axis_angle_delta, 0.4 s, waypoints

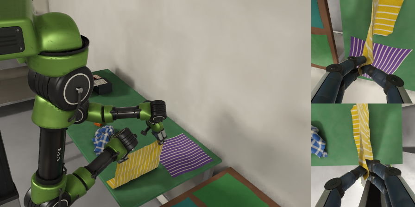R 372 -31 192, 20 20 -96, 0 -98 -20, 0, tips 0 -2 145, 12 5 147, -12 3 146. L 605 -28 191, 31 -16 -94, -1 99 -17, 0, tips 0 3 143, 12 -2 146, -12 -1 147. Base. Camera -121 -848 1071, 54 66 -52, 80 -59 9

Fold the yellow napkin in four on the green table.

right position: 0.0 -2.7 -2.5; rotation: -0.82 0.58 0.03 3.6; thumb: 0.0 2.8 -1.9; index: 0.0 -2.5 -1.4; middle: 0.0 -2.2 -1.2
left position: -0.1 -2.7 -2.4; rotation: 0.87 0.49 -0.07 3.2; gripper: 0.0; thumb: 0.0 -2.5 -1.6; index: 0.0 2.0 -1.2; middle: 0.0 2.3 -1.4
base: 0.0 0.0 0.0
